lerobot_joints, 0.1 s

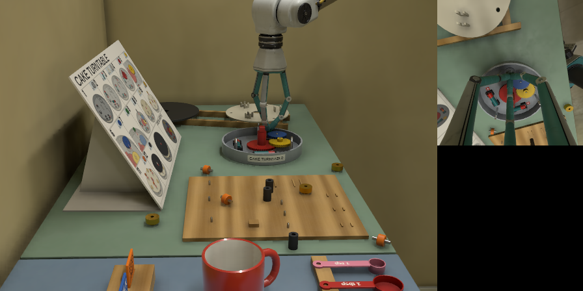R joints 98 105 -116 124 78 -75 -85, 313 -554 46, 0 0 -100, -27 96 0, 0, tips 0 -6 199, 4 2 200, -5 3 200. Torso joints 410. Base. Camera 910 558 459, -36 -87 -35, -92 38 -1
{"j1.pos": 97.8, "j2.pos": 104.6, "j3.pos": -115.8, "j4.pos": 123.8, "j5.pos": 77.5, "j6.pos": -75.2, "j7.pos": -84.6, "grip.pos": 0, "thumb_x.pos": 0.0, "thumb_y.pos": -5.9, "thumb_z.pos": 199.4, "index_x.pos": 4.4, "index_y.pos": 2.3, "index_z.pos": 200.0, "middle_x.pos": -5.1, "middle_y.pos": 2.5, "middle_z.pos": 199.9, "t1.pos": 409.6, "forward.pos": 0.0, "left.pos": 0.0, "turn_left.pos": 0.0}

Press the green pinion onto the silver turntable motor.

{"j1.pos": 97.0, "j2.pos": 103.9, "j3.pos": -117.0, "j4.pos": 122.9, "j5.pos": 76.9, "j6.pos": -73.3, "j7.pos": -84.6, "grip.pos": 0, "thumb_x.pos": 0.0, "thumb_y.pos": -1.1, "thumb_z.pos": 197.7, "index_x.pos": -3.4, "index_y.pos": -2.2, "index_z.pos": 197.2, "middle_x.pos": 1.6, "middle_y.pos": -0.9, "middle_z.pos": 197.4, "t1.pos": 409.3, "forward.pos": 0.0, "left.pos": -0.1, "turn_left.pos": 0.0}
